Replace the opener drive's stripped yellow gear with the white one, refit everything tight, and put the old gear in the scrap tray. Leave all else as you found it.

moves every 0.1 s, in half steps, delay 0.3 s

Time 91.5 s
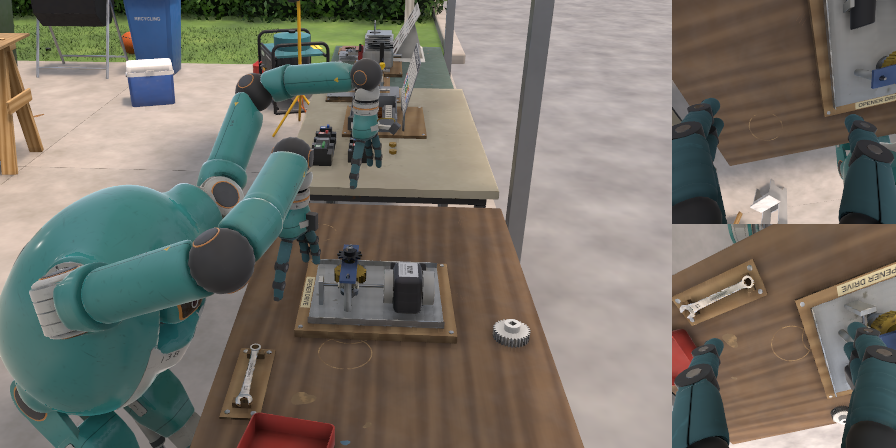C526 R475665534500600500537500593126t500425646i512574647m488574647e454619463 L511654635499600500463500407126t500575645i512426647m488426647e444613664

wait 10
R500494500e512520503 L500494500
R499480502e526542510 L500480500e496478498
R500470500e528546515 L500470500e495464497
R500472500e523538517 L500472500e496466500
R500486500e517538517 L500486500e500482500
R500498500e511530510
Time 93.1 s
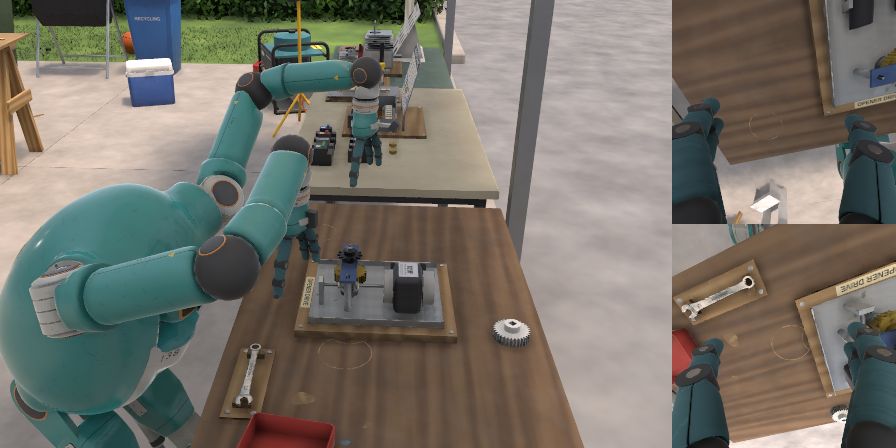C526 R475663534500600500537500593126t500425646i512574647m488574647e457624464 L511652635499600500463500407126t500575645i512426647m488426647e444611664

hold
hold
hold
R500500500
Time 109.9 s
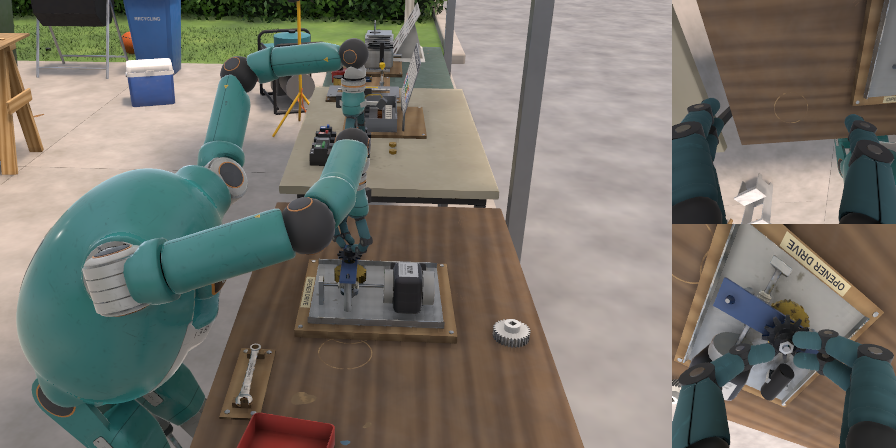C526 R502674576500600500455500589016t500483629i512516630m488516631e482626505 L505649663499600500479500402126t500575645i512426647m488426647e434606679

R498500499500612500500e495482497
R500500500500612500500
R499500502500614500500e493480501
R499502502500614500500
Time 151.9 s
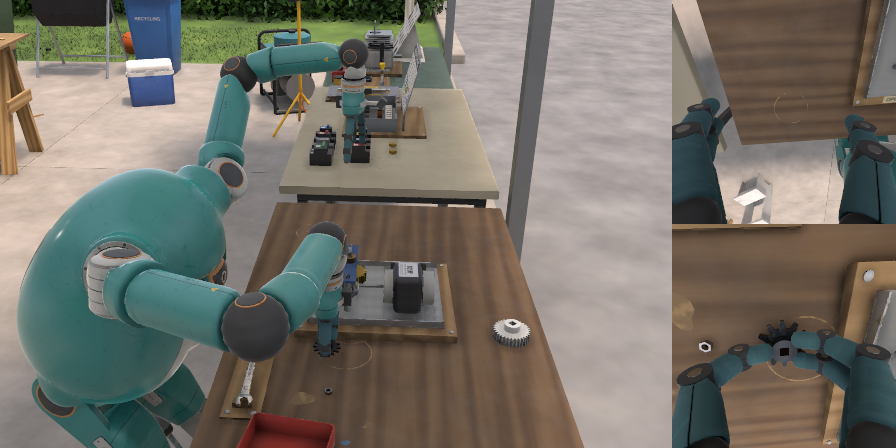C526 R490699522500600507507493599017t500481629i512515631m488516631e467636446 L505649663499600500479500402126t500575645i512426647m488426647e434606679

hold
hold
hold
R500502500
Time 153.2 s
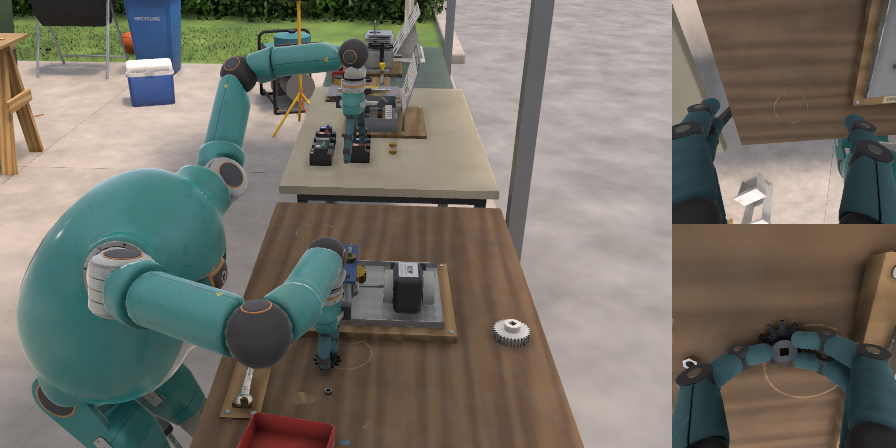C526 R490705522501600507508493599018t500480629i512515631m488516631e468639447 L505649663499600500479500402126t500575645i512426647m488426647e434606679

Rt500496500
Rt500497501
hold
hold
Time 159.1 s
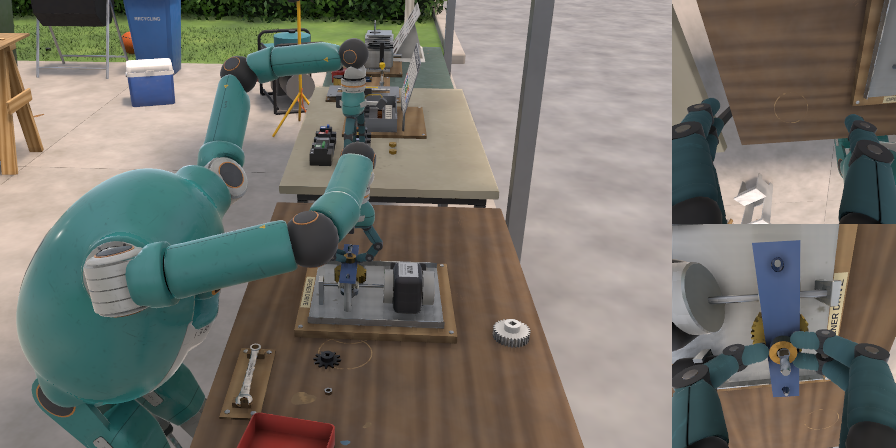C526 R502681577494600501400494507021t500477630i512514631m488516630e484632505 L505649663499600500479500402126t500575645i512426647m488426647e434606679

R502448501t500510495i500491495m500489495
R501452498t500511494m500489494
R502462486t500508496i500493496m500492496
R506474468m500491495
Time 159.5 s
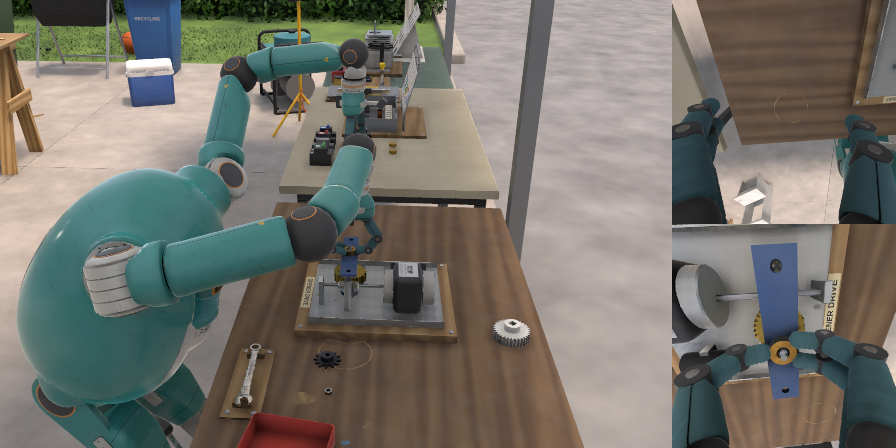C526 R502675577494600501400494507017t500479629i512513630m488515631e483629506 L505649663499600500479500402126t500575645i512426647m488426647e434606679

R509482443t500510495i500492496m500490495
R511490419t500511494i500491495m500489494e501496428
R515494403e496494414
R517498398e486486407
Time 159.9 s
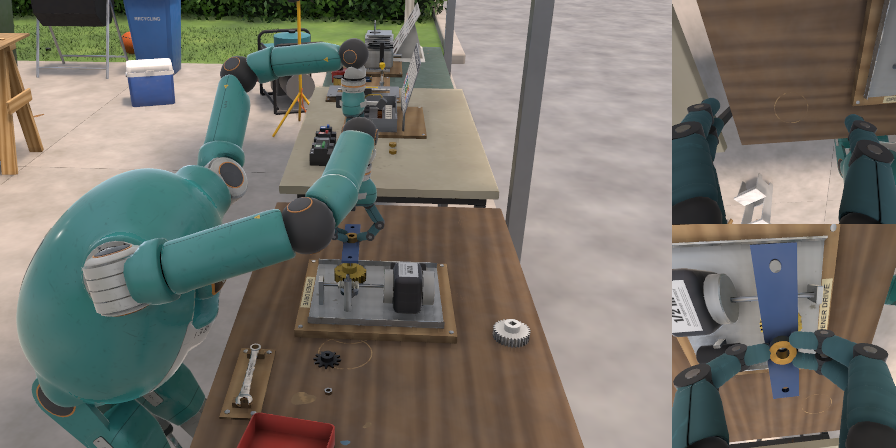C526 R502667573494600501400494507017t500479629i512513630m488515631e482626504 L505649663499600500479500402126t500575645i512426647m488426647e434606679

R518500396499498502500e482488412
R517496398e479496417
R515498397e476504418
R516500395e476508425
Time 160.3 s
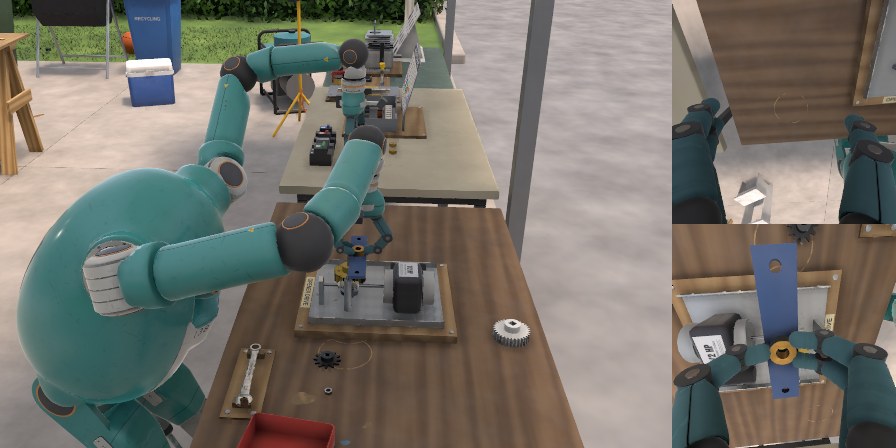C526 R506666553494600501400494507017t500479629i512513631m488515631e481624485 L505649663499600500479500402126t500575645i512426647m488426647e434606679

R517506398e473510430
R517516402e471514434
R514532418
R511546434
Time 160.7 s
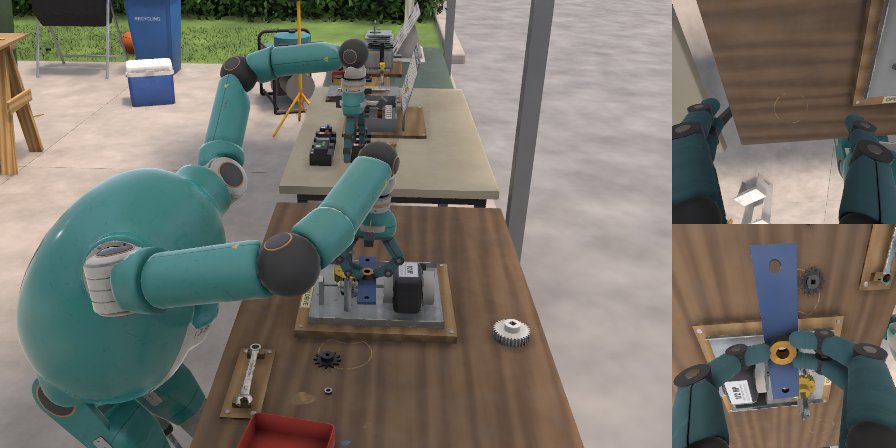C526 R509666531493600501400493506017t500479629i512513631m488515631e476625467 L505649663499600500479499402126t500575645i512426647m488426647e433605679

R506570454
R505588471
R501596487e500542487
R500596496e502542492
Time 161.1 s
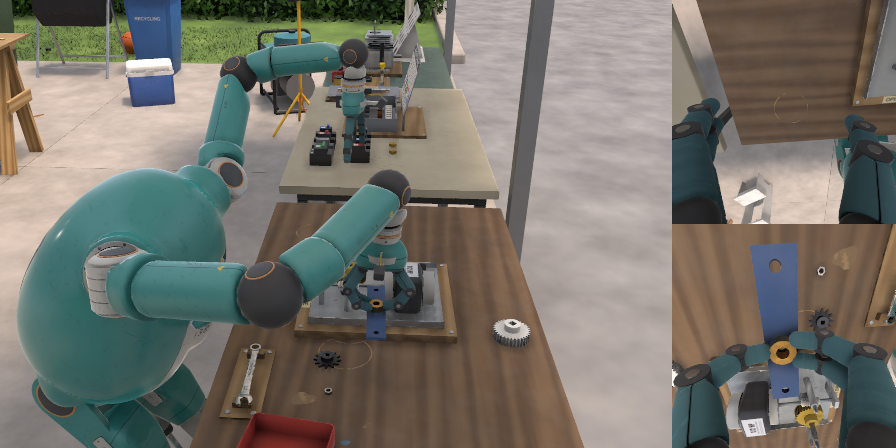C526 R512673512493600501400493506017t500479629i512513631m488515631e471630454 L505649663499600500479500402126t500575645i512426647m488426647e433606679

R500578500e504536497
R499562502e503528499
R499538502
R498524499
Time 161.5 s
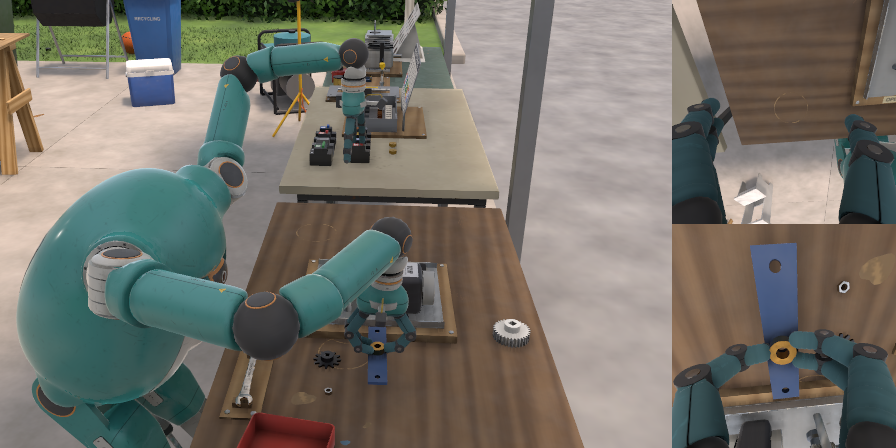C526 R513693508493600501400493506017t500479629i512513631m488515631e470640450 L505649663499600500479500402126t500575645i512426647m488426647e433606679

R500510500
hold
hold
hold
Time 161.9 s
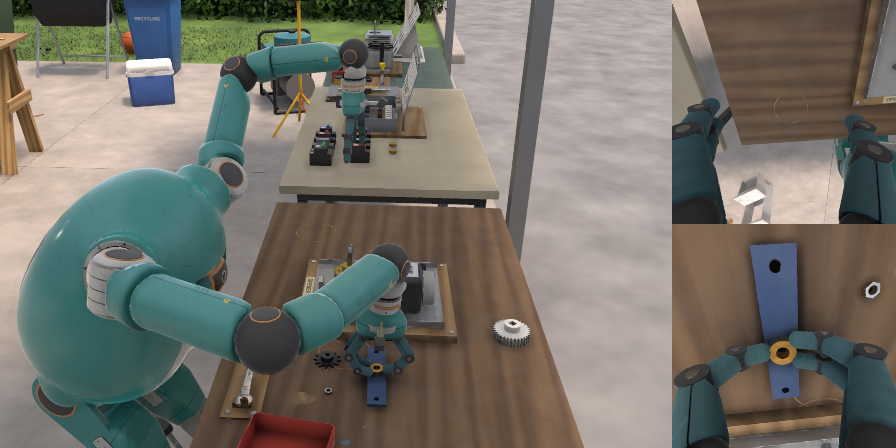C526 R513704508493600501400493506017t500479629i512513631m488515631e470644449 L505649663499600500479500402126t500575645i512426647m488426647e433606679

hold
R500498500
R500504500
R500508500
R500510500t500511495m500488493
R500500500t500506497i500495497m500493496
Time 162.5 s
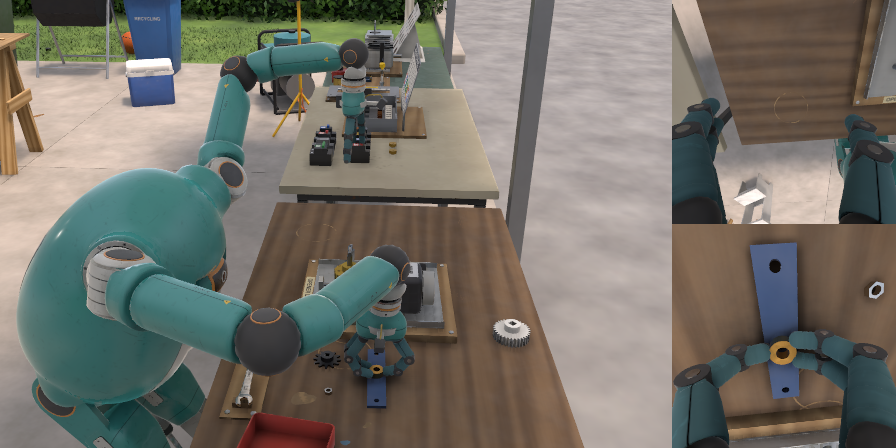C526 R513704508493600501400493506017t500479629i512513630m488515631e470645450 L505649663499600500479500402126t500575645i512426647m488426647e434606679

Rt500501500i500499500m500499500
Rt500499500i500502500m500501500
Rt500497500i500503500m500503500
Rt500496500i500504500m500504500
Rt500493500i500510500m500509500
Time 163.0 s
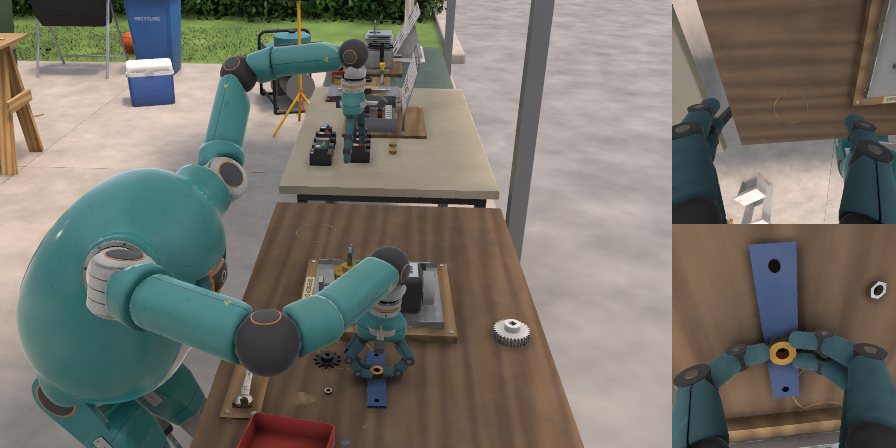C526 R513705508493600501400493506018t500479629i512513630m488515631e470645450 L505649663499600500479500402126t500575645i512426647m488426647e434606679

Rt500495500i500510500m500509500
Rt500498500m500506500
Rt500501500
hold
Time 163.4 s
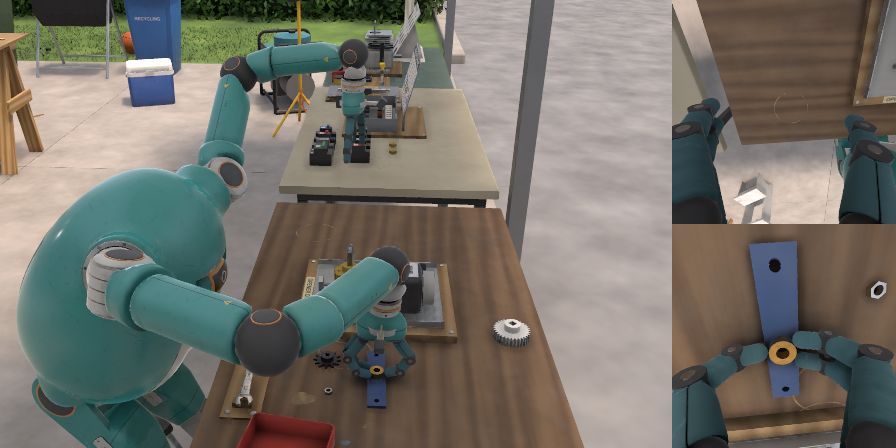C526 R513705508493600501400493506027t500475629i512518630m488520631e470645450 L505649663499600500479500402126t500575645i512426647m488426647e434606679

hold
hold
R500488500
R500474500t500497500i500503500m500503500
R500450500
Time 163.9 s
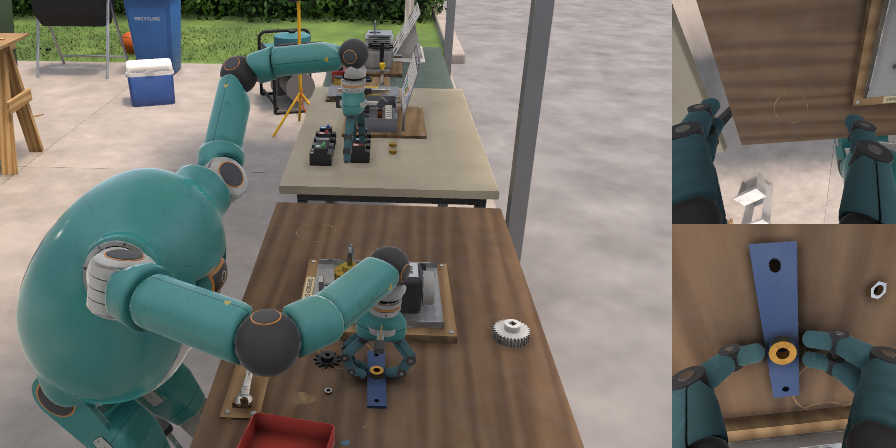C526 R513705508493600501400493506035t500473629i512525630m488525631e470645450 L505649663499600500479500402126t500575645i512426647m488426647e434606679

R500428500497500501500
R500410500
R499402506e501450512
R498406519e503448521
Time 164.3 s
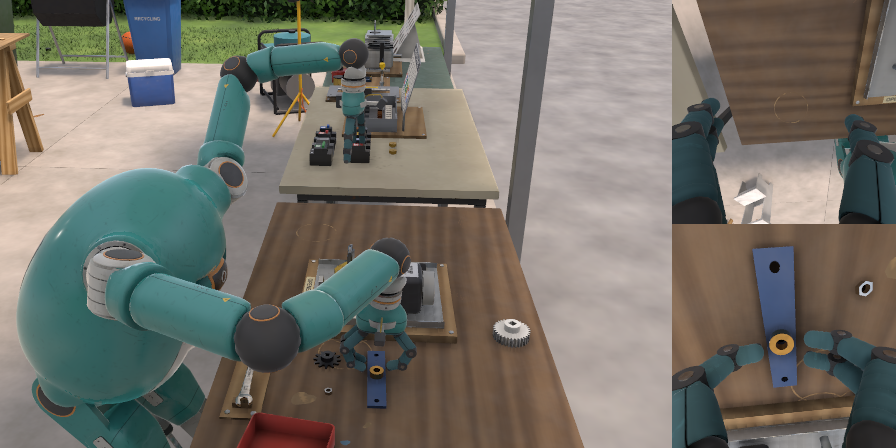C526 R513699508493600501400493506039t500471629i512527630m488527631e470642450 L505649663499600500479500402126t500575645i512426647m488426647e434606679

R495418533500500500500
R491436553
R488454572
R485476588
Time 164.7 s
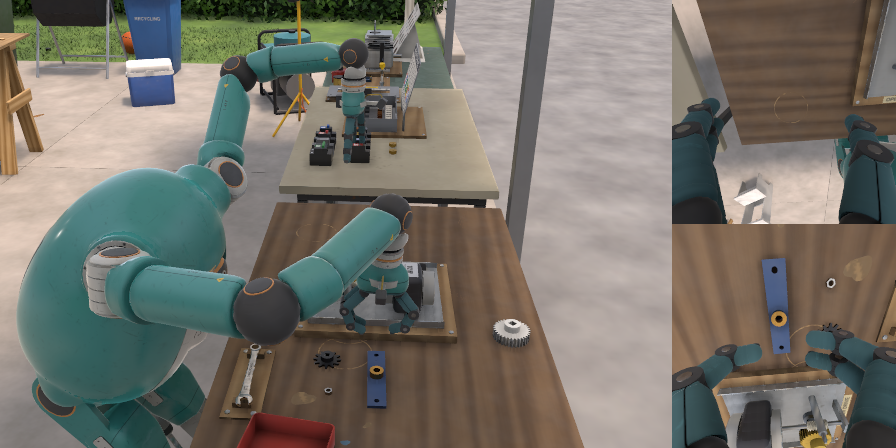C526 R513679510493600500400493506041t500470629i512528630m488528631e471632453 L505649663499600500479500402126t500575645i512426647m488426647e434606679

R484490601e529482571
R484498605
R483500607
R482502604
